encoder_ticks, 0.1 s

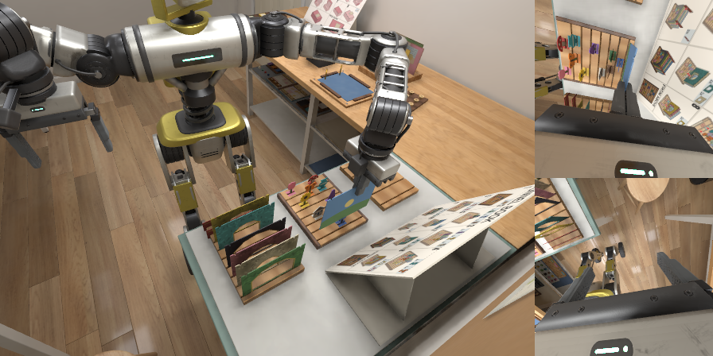R joints -6 119 29 126 -54 89 -135, 298 -286 340, 0 0 -100, 0 -100 0, 110. L joints 90 53 -88 95 90 -91 -41, 473 268 188, 0 0 -100, 99 13 0, 0. Torso joints 438. Base. Camera 795 -110 700, -62 27 -73, 38 92 2
1984,3402,2374,3486,1432,3059,511,110,3067,2646,1041,3126,3070,1009,1587,0,438,0,0,2048

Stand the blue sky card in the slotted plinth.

1984,3401,2374,3487,1431,3059,512,110,3028,2651,1020,3124,3042,1060,1582,0,439,0,0,2048
